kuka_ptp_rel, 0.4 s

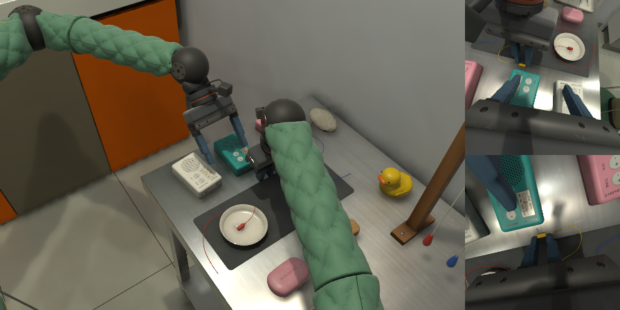R joints 83 34 -82 102 89 -84 -22, 775 -36 16, 0 19 -98, 100 -3 -1, 17. L joints 81 47 -81 114 103 -56 153, 714 36 73, 2 -67 -74, -100 -3 0, 85. Torso joints 449. Camera 356 -506 773, 38 55 -74, 82 -57 0

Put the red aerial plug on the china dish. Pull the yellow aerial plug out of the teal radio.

R: PTP_REL {A1 -0.07, A2 -0.09, A3 0.01, A4 -0.23, A5 0.12, A6 -0.07, A7 -0.15}
R: GRIP(29.9)
L: PTP_REL {A1 1.94, A2 4.71, A3 -2.39, A4 9.58, A5 -6.55, A6 0.37, A7 11.54}
